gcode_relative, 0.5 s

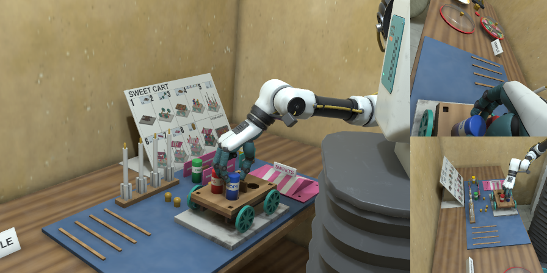R 328 -274 156, 2 -1 -100, 86 50 1, 25, tips 16 26 124, 24 66 125, 6 67 125, -10 43 56, -22 42 51. Base. Camera 219 711 617, 17 -92 -34, -98 -20 3

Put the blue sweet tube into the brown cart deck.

G91 G1 X-0.2 Y0.2 Z-3.0
M100 (thumb) -0.9 -13.3 3.1
M100 (index) 0.7 6.3 1.6
M100 (middle) 0.2 7.0 2.5
